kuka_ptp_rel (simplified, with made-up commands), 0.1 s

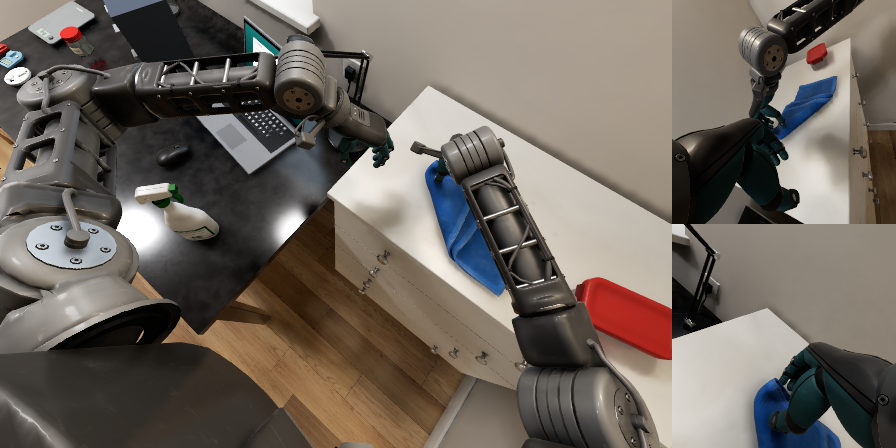R joints 68 0 -76 66 37 -69 51, 623 128 239, -1 0 -100, 96 29 -1, 40, tips 15 19 124, 21 74 125, 4 74 126, -13 75 122. L joints 37 73 -38 125 75 -60 5, 466 245 308, 1 0 -100, -76 65 -1, 44, tips 15 -18 124, 21 -76 125, 4 -77 125, -13 -76 122. Torso joints 498. Base. Head 47 69. Camera 198 41 806, 25 26 -93, 73 -69 0

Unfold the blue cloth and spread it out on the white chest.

R: PTP_REL {A1 1.51, A2 0.87, A3 -0.12, A4 1.21, A5 1.56, A6 -0.93, A7 0.01}
R: GRIP(40.1)
L: PTP_REL {A1 0.00, A2 -0.12, A3 -0.05, A4 -0.07, A5 -0.11, A6 0.01, A7 0.01}
L: GRIP(43.8)
